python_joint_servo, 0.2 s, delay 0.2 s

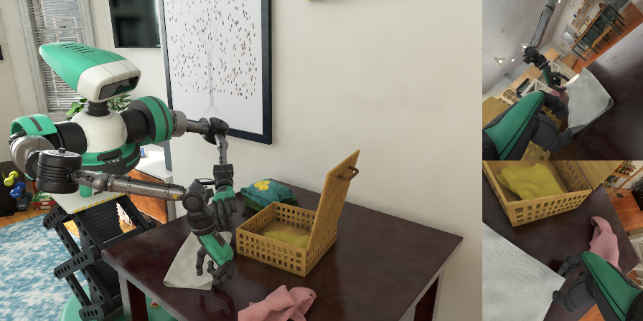R joints 108 14 -107 56 99 -65 9, 650 -55 774, -33 -22 -92, 78 49 -40, 30, tips 15 24 124, 23 69 125, 6 69 125, -10 40 66, -21 39 60. L joints 31 74 -40 126 63 -14 -14, 506 150 775, 46 -25 -85, -46 75 -47, 28, tips 15 -25 124, 24 -69 125, 6 -68 125, -10 -40 66, -22 -40 59. Torso joints 141. Camera 1264 -603 1352, -63 71 -32, 75 66 -3
right.servo_j([1.887, 0.239, -1.863, 0.971, 1.723, -1.134, 0.154])
right.gripper.move(0.030)
right.move_thumb(0.015, 0.024, 0.124)
right.move_index(0.023, 0.069, 0.125)
right.move_middle(0.006, 0.069, 0.125)
right.move_ring(-0.010, 0.040, 0.066)
right.move_little(-0.021, 0.039, 0.060)
left.servo_j([0.549, 1.296, -0.706, 2.191, 1.098, -0.241, -0.238])
left.gripper.move(0.028)
left.move_thumb(0.015, -0.025, 0.124)
left.move_index(0.024, -0.069, 0.125)
left.move_middle(0.006, -0.068, 0.125)
left.move_ring(-0.010, -0.040, 0.066)
left.move_little(-0.022, -0.040, 0.059)
torso.move(0.141)

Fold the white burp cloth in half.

right.servo_j([1.887, 0.231, -1.859, 0.957, 1.725, -1.139, 0.148])
right.gripper.move(0.032)
right.move_thumb(0.015, 0.022, 0.124)
right.move_index(0.023, 0.071, 0.125)
right.move_middle(0.006, 0.071, 0.125)
left.servo_j([0.545, 1.319, -0.707, 2.199, 1.114, -0.225, -0.244])
left.gripper.move(0.030)
left.move_thumb(0.015, -0.023, 0.124)
left.move_middle(0.006, -0.070, 0.125)
left.move_little(-0.021, -0.039, 0.060)
